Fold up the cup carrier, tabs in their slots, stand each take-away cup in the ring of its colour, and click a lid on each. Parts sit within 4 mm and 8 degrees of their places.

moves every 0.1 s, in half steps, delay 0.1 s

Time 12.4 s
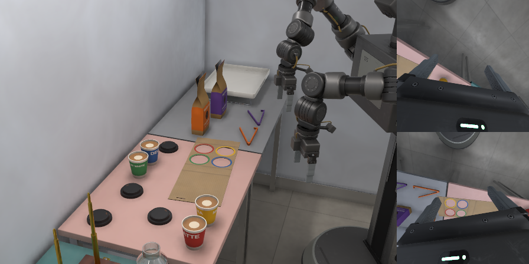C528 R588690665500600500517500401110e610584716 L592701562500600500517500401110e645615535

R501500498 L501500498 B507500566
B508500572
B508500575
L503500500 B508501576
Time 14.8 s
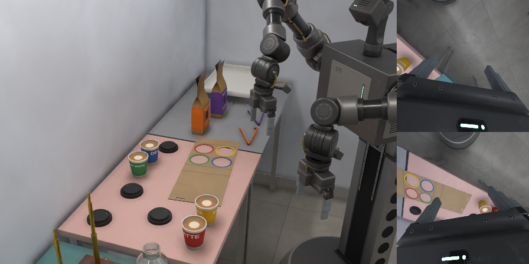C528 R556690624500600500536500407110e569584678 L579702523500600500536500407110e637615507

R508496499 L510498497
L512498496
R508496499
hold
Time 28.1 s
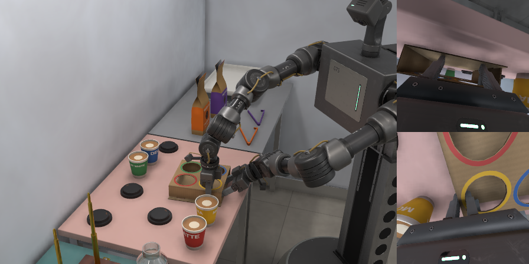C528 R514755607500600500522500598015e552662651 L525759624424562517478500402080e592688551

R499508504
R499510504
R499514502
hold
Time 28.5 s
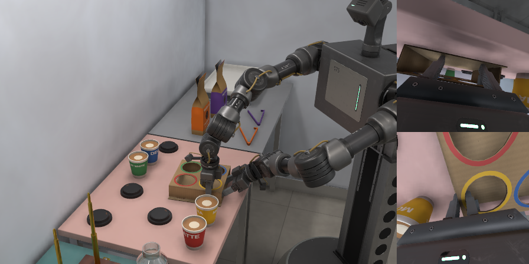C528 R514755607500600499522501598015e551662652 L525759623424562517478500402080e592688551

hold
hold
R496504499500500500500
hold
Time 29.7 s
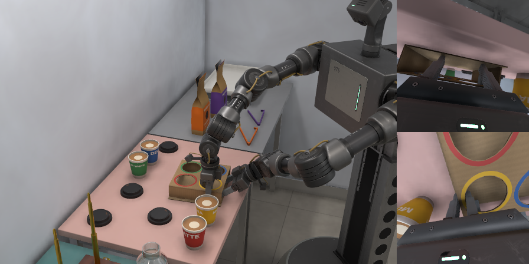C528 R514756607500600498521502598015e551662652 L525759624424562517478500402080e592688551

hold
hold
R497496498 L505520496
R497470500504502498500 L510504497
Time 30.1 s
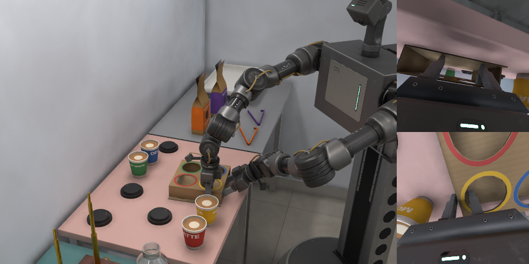C528 R514755607499600499521502598028e551662652 L525759624424563517478500402080e592688551

R500444507504502498540 L518482495
R506428523503500500540 L544452489e508480464
R513430548502500501540 L565428487e511474456
R519444577500500500540 L547422492e507476469
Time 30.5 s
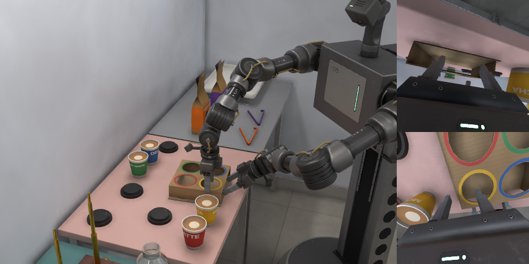C528 R514742612500600501522499598071e545649661 L534751621425564517478500402080e593685545

R520460597501500498527 L518424495497502500518e498474486
R519470609 L508432496491512499500
R521474610 L519442491483524496500
R523472607 L536464484476538493500
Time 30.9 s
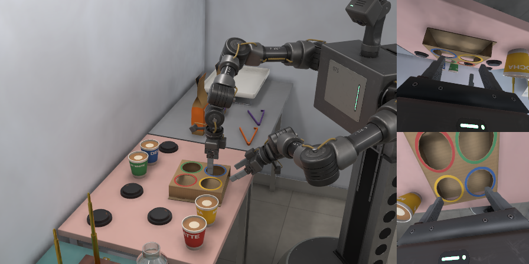C528 R518734634500600501522499598098e536640686 L538736620428566520469495405096e592677541

R524470605e488468611 L551486477470550494500
R524470605e496466610 L555498470467554494500
R522474601e502472604 L559500468466556493500
R516480582e505484587 L561498469467558491500
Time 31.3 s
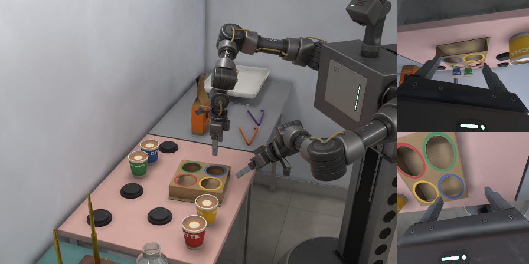C528 R523728653499600501522499598098e534634704 L548734615439574528439479423098e595670534

R510486559e506488558 L563498466468558490500
R506492529e504492529 L566498461471558489500
Re501496508 L570498456472558488500
L574496454475560487500
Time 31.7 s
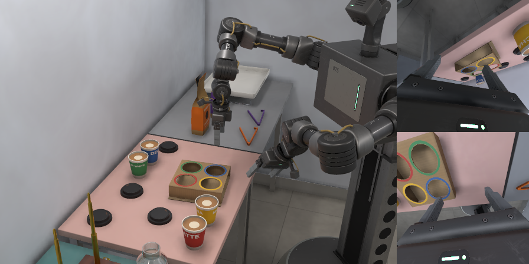C528 R525725664500600501522499598098e536631718 L562734608458585532412470462098e599660526

R500502500500500500500 L575494455475562487500
L579492453478562487500e522454476
L582490450482562485500
L584488447484560481500
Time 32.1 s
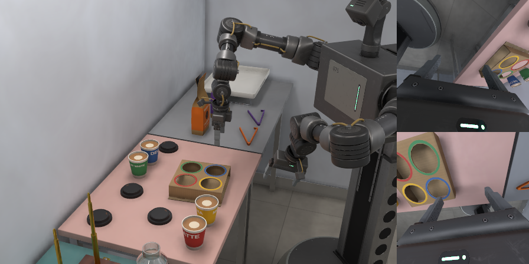C528 R525725664500600501522499598098e536632718 L581732596484594531404478516098e606649518

L587484446487562481500
L590482446491562479500
L590480446492558477500
L573482456495546479500
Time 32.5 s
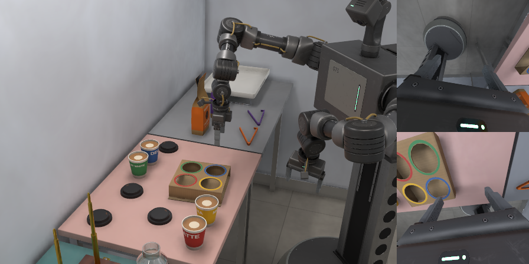C528 R525725664500600501522499598098e536632718 L600728585511596524419494558098e612642513

L551488470498532486500
L525494486500516493500e506486499
L508498496e502490501
hold
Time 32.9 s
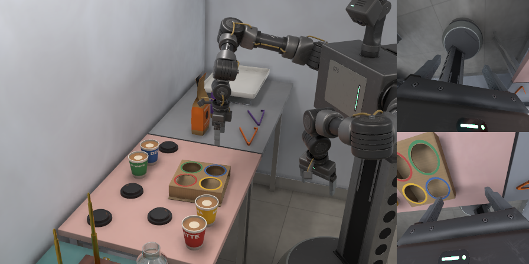C528 R525725664500600501522499598098e536632718 L606726580520596522428499570098e614640512

hold
B501500501
B506500504
B516500512
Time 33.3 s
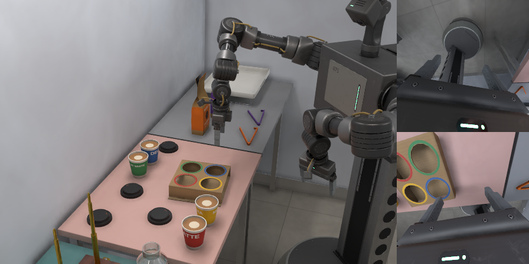C528 R524725664500600501522499597098e535632718 L606726580520596521428500570098e613639512

B528501524
R493504495 B538502537
R494504491 L496504492 B547503545
B554504549
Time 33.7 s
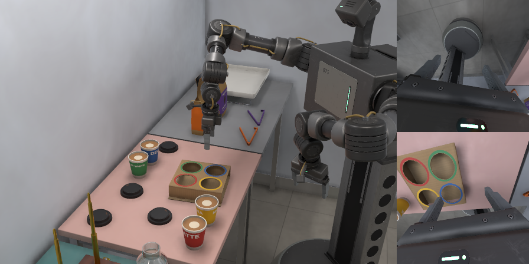C528 R512725653500600501518499598098e523632709 L597726573519596522425500566098e608639506

B560505551
B564505551
B566505550
B566505549
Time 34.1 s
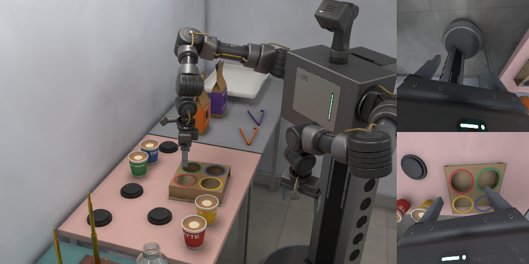C528 R489725620500600501503499600098e493632679 L585726554516596525416500555098e605639490

B564505547
B560505542
B554505536
B547504529
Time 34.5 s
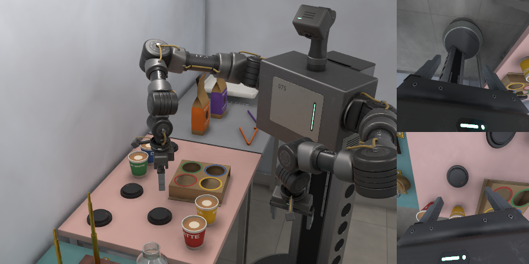C528 R468725580500600501487499599098e460632634 L574726529512595527409500541098e604639468

L500498503 B537503520
B528503514
R503498507 B517502508
B507502500
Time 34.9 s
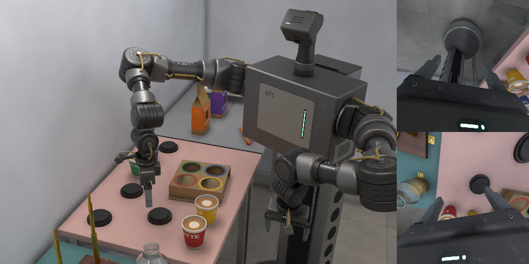C528 R461726563500600501482499598098e450632618 L569726519510595528407500536098e603639460

B500502493
L501498506 B499502486
B500502477
L497502498500502500500 B500502466
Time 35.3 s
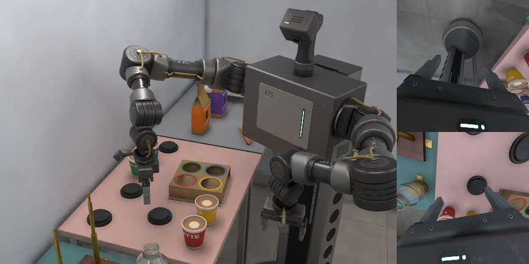C528 R459725571499600501487499599098e450632625 L565726521511596527408499540098e595639459

R496502499 B500502456
L498498503 B500502447
R501498506 B500502439
B500502433
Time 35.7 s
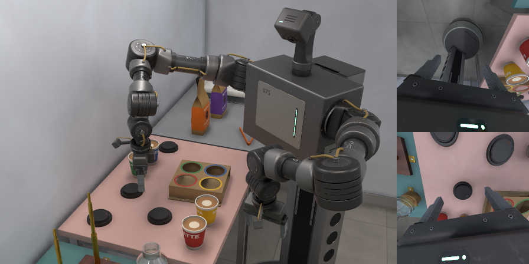C528 R455725593500600501503499600098e455632648 L551726527516596525416499555098e571639462

R500500503 B500502428
B501502425
B501502423
B501502421
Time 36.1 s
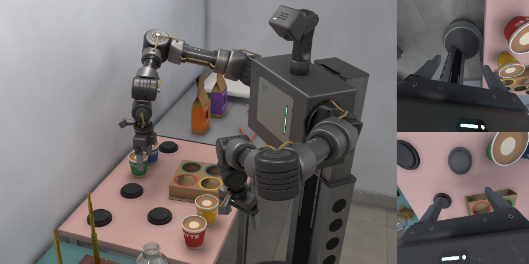C528 R454725621500600501522499598098e463632672 L536726538520596521429500570098e547639468

B501503422
B501503425
B501503428
B502503432
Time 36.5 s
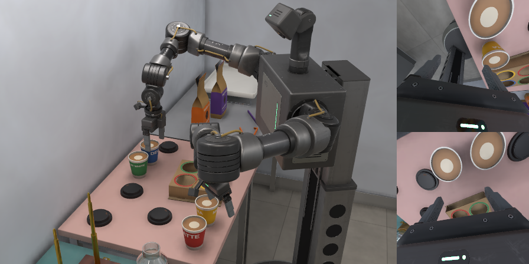C528 R463725659500600501547499588098e488632708 L519726557525596515450500587098e508639489

B502503439
B502503444
B503503452
R500498497 L501500498 B503503462
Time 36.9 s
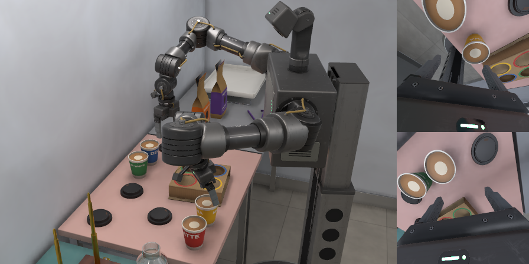C528 R472725679500600501560499580098e502632722 L512726569527596511464500593098e493639502

B502503471
B502503481
hold
R500500497
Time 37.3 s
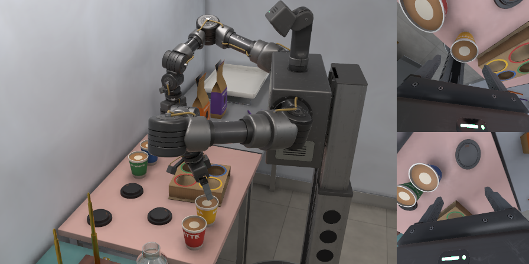C528 R478725688500600501566499575098e513632730 L509726576528596509471500596098e483639512

L500500497
L501500498
hold
hold
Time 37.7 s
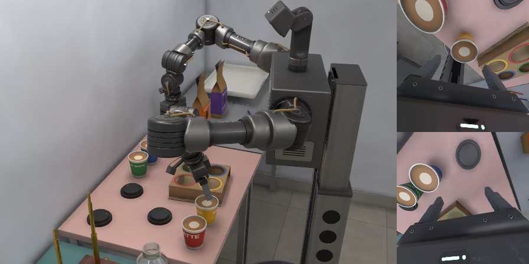C528 R477725687501600501566499575098e513632730 L509726575528596509471500596098e483639512

L502518501 B500500500
L503536502
L503538502
L503530502
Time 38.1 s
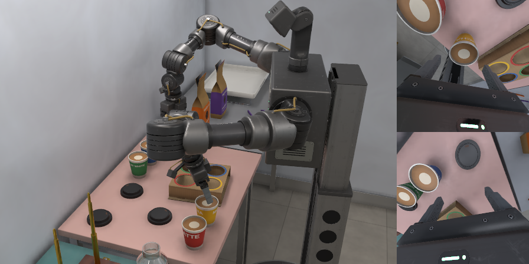C528 R477725688500600501566499575098e513632730 L510731576528596509471500596098e482642513

L502518501
hold
hold
hold
hold
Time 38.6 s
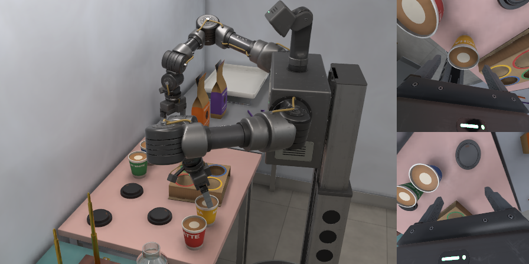C528 R477725687500600501566499575098e513632730 L510734576528596509471500596098e482646513

L508528503498502499490
L515552506
L515552506
L511536505
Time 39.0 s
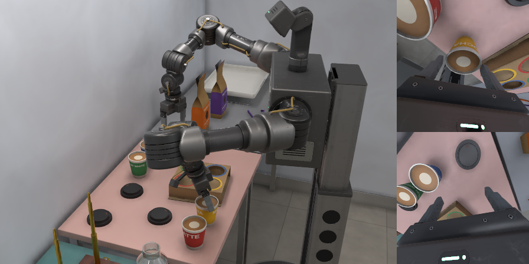C528 R477725688501600501566499575098e513632730 L512742577529595508472501596088e480653516

L506520502
hold
hold
L500498500500500500491
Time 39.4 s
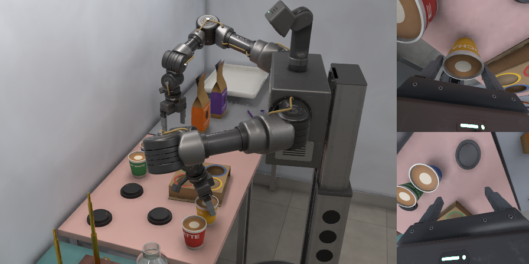C528 R477725687500600501566499575098e513632730 L513745577529595508472500596088e480655517

hold
L500500500
hold
hold
hold
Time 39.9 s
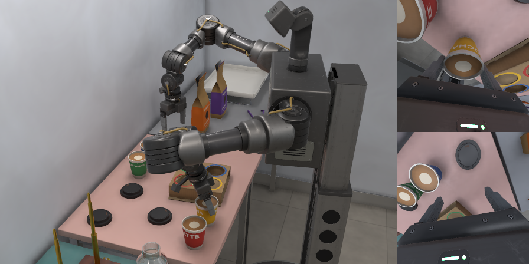C528 R477725687500600501566499575098e513632730 L513745577529595508472500596080e480655517

L500482503
L501462508500498500500e497464505
L504442532502494501500
L507430556500490500500
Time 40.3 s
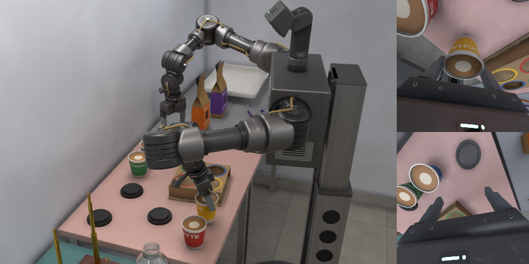C528 R477725687501600501566499575098e513632730 L513740578529595508471500596081e480652517

L509436582500486500500
L509452595500482500500
L510472605500480500500
L512488608500480500500e490492605
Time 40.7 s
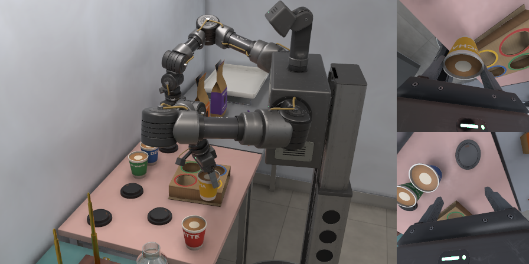C528 R477725688501600501566499575098e513632730 L515728597527596512460500592081e477643531

L512496601500482500500e494496599
L509496587502484501500e500500580
L505496555502490501500
L503498524
